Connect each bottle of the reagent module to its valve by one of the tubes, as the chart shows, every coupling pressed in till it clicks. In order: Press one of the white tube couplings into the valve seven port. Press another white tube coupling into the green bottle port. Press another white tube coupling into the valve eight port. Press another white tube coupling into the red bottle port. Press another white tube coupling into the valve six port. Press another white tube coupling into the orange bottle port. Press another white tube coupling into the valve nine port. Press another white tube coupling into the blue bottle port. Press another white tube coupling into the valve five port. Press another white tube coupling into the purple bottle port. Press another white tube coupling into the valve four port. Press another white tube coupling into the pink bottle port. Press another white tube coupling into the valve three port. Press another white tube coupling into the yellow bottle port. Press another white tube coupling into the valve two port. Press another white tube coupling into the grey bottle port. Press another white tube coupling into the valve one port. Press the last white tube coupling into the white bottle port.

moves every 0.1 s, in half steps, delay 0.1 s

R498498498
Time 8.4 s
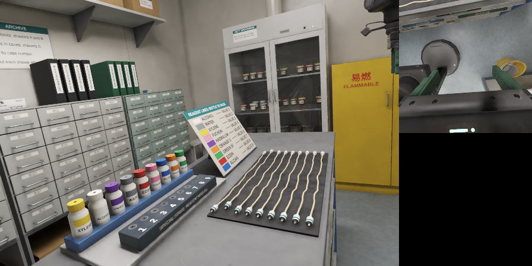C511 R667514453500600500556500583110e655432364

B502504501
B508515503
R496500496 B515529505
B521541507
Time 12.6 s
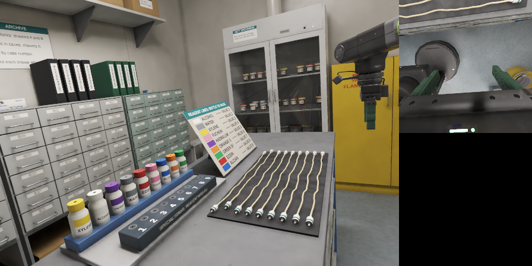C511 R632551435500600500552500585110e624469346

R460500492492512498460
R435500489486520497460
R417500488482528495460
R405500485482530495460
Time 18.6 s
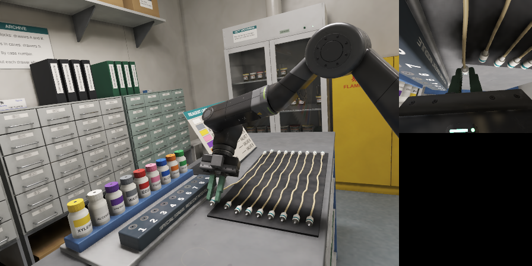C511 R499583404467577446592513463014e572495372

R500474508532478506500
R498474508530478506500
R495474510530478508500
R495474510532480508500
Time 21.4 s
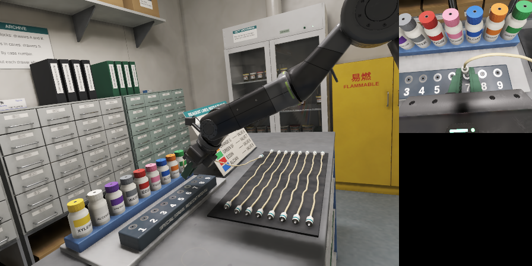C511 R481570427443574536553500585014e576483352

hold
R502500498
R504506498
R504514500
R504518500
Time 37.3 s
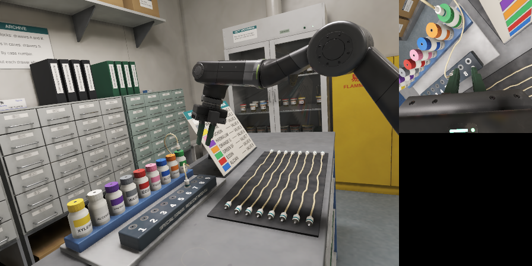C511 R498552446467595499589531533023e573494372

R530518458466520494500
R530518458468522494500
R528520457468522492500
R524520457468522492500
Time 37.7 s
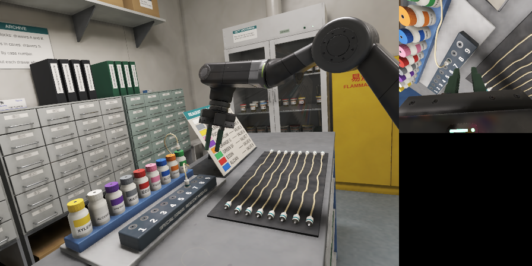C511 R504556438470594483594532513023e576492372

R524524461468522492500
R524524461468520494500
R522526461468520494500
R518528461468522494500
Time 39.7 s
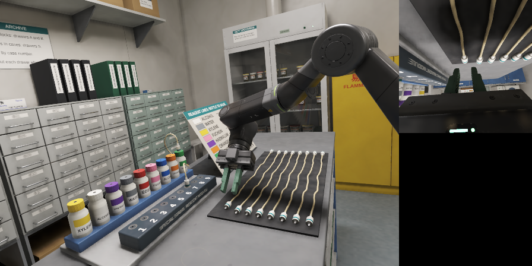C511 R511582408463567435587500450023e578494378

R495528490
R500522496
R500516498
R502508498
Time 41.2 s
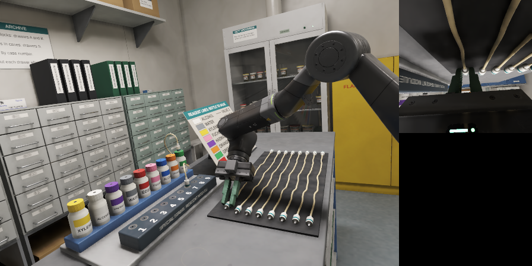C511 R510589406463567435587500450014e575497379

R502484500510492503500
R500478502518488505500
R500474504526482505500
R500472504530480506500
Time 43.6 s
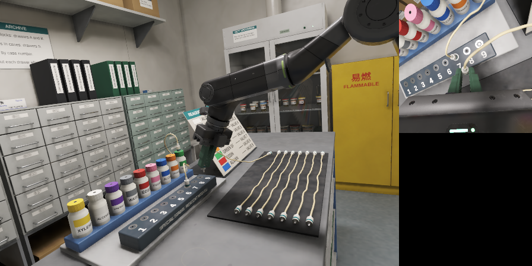C511 R495564428460590515576524560014e580482356

R477508521530478508500
R479512521532478508500
R481514517532480508500
R483516515530480508500
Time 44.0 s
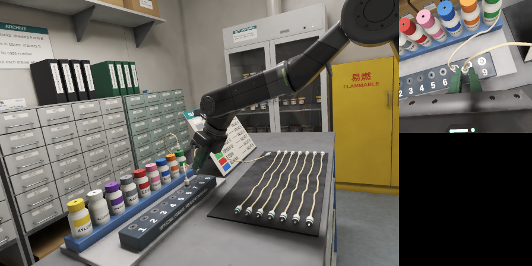C511 R490567432452583528564512576014e579483355

R485516511526482507500
R490512507520486505500
R494508504514490503500
hold
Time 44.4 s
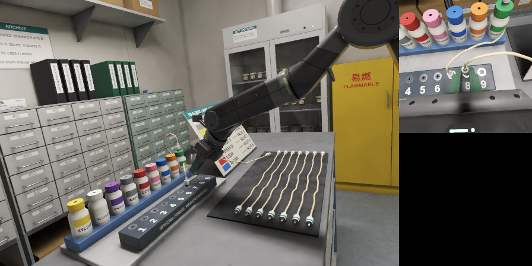C511 R487570435445576534555502584014e578484356

R500500500502498502500
hold
hold
R502510498
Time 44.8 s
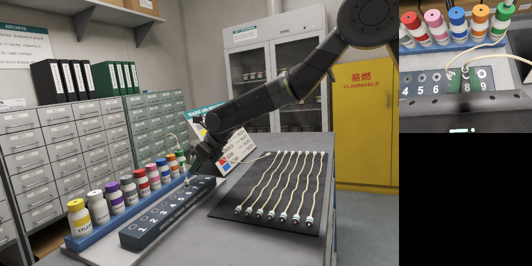C511 R486570435443574535552500585014e577484356

R502522498
R502526498
R502520498
R502518498
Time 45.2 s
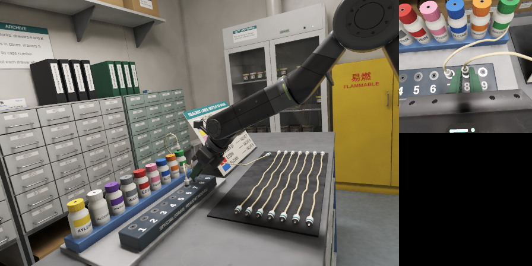C511 R486575435443574535553500585014e576485357

R502522498
R502526498
R502530498
R502530498
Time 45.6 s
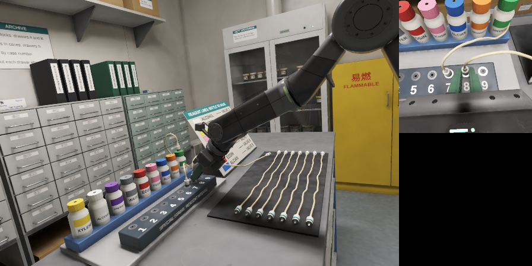C511 R486577435442573536553500585014e575485357

R500520498
R502508496
R502498496
R502494496
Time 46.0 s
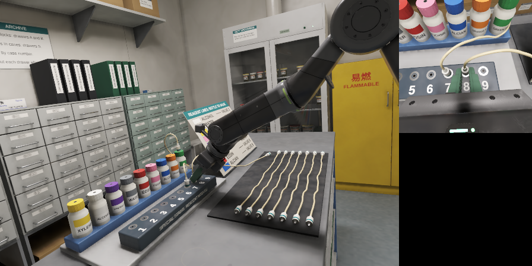C511 R486578435442573536553500585014e575486357

hold
hold
R502494496500500500510
hold
hold
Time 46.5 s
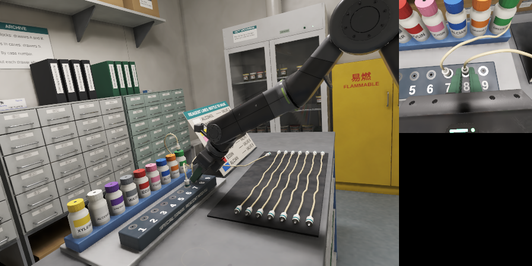C511 R486578435443574535553500585014e575486357

hold
R502498498
hold
R504496498
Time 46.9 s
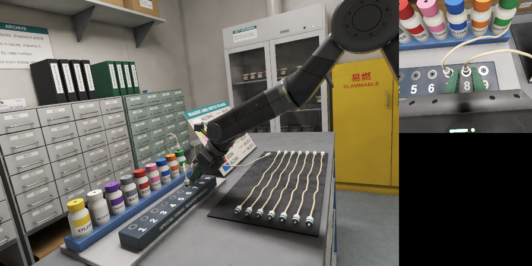C511 R486577435443574535553500585024e575485357

R510486497
R524476495500498496500
R538466498501494490500
R550460505501490482500
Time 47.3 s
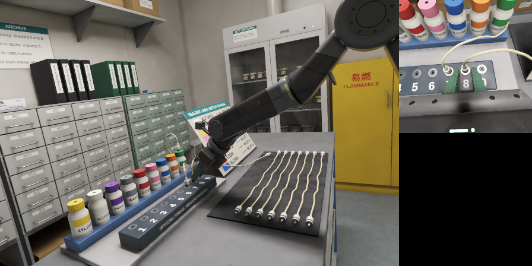C511 R489575435444575535552499585024e578484356

R555462513501484474500
R557470521504482470500
R559476529504482468500
R558482535502482468500
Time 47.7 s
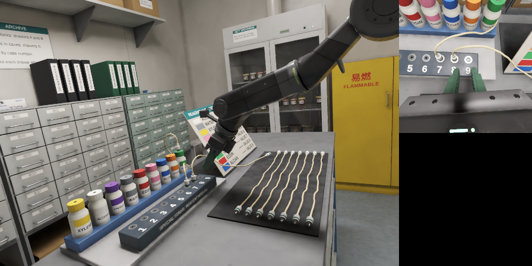C511 R498568437452582531543491590024e583481356

R558486541502482468500
R556490543502480468500
R556494545504480468500
R554496547504482468500
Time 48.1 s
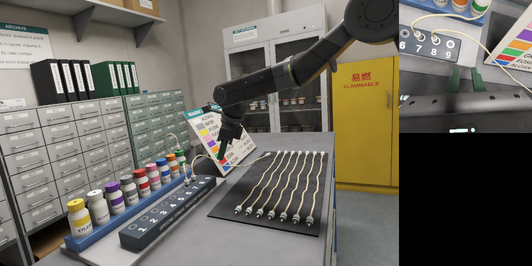C511 R512564446471592527524480595024e584483360

R552498549504482468500
R551500551504482468500
R551500551504482468500
R549500551502482466500
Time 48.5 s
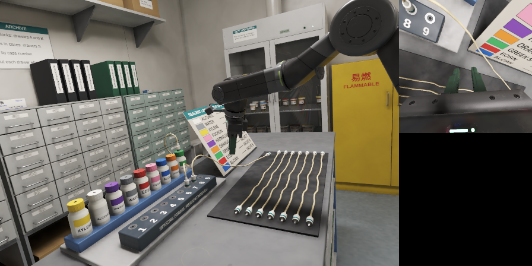C511 R524564457490596526505474596024e581487368

R549504551502482466500
R547506553504480468500
R547506553504480468500
R547506553504482468500
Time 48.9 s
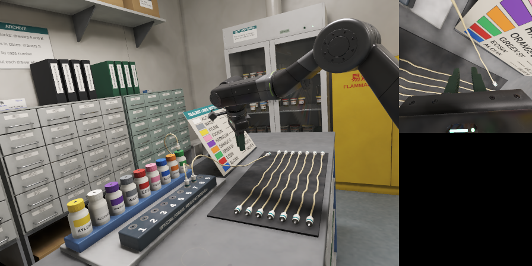C511 R534565469509596528484474595024e578494376

R545508552504482468500
R545508552504480468500
R545510554504480468500
R543510554504482468500
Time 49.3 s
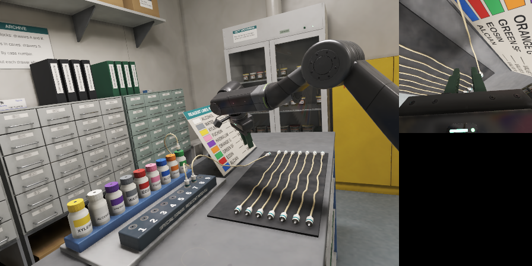C511 R544567481527591533465478591024e575501384

R543514552504482468500
R543516552504482468500
R541518552504480468500
R540520548504480468500
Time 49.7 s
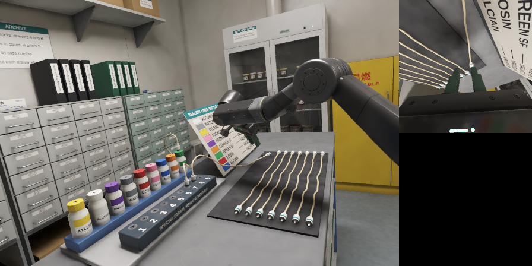C511 R553570493543581539448487584024e573510391

R536524544504482470500
R528524534503486476500
R519518521503490482500
R512510509503494488500
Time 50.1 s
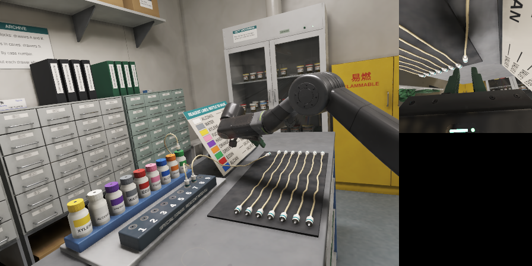C511 R560576503553570547436498577024e572517397

R504502502502496496500
hold
R502496498
hold
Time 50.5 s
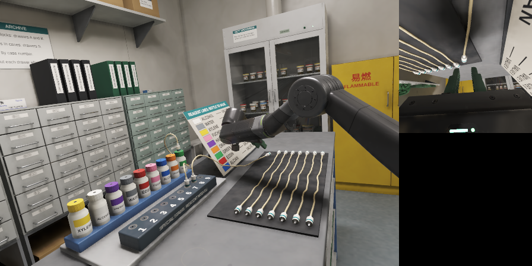C511 R562577505555567550433500574024e572518398

R508502502500502500500
R521508513500506500500
R533518522500510500500
R535530524500510500500
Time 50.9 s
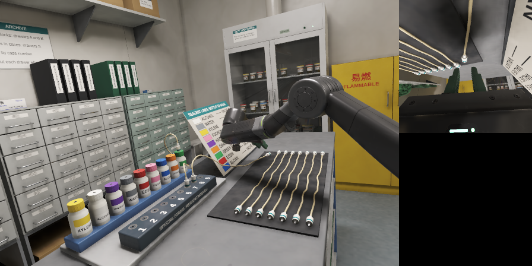C511 R564578507556567548435500576024e573519399

R527534517502508500500
R516534509
R506526500500502500500
R502520498
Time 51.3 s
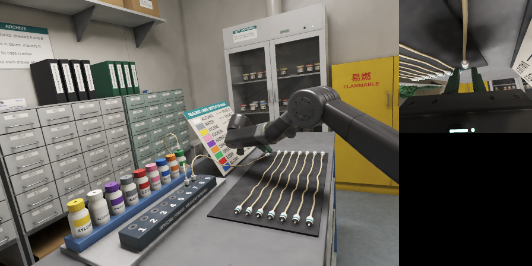C511 R570585511559567545439500579024e574526404

R500510498
hold
R500498496
R500498496500500500476
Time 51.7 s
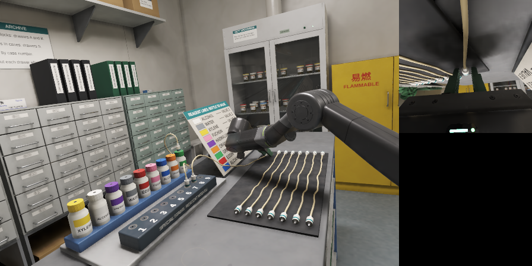C511 R570589511559567545440500580024e573527405

hold
hold
hold
hold
hold
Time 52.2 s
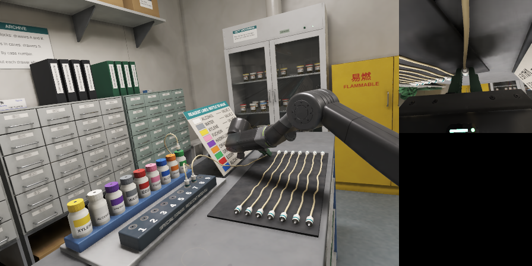C511 R570589511559567545440500580013e573527405

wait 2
R496482494502500502500
R491466489502504506500
R475448477499508514500
R462438466499512522500
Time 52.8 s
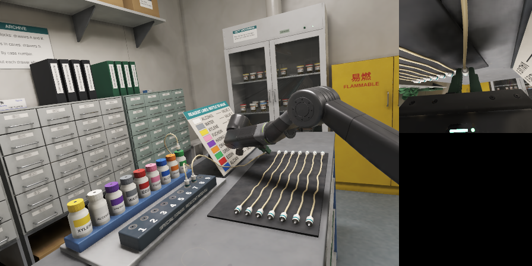C511 R568584510558569544441498581013e573525404

R446434455499516528500
R437440447498518532500
R427448440498518532500
R423452438498518532500
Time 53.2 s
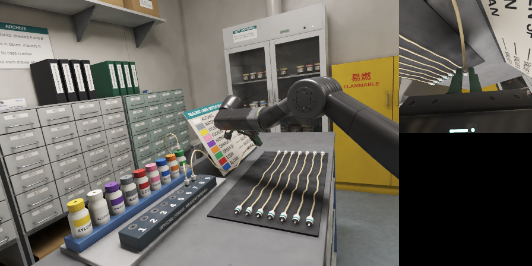C511 R556571500546580537453487587013e572519398

R419460436498518532500
R419464436498518532500
R419466436498518532500
R417470436498518534500
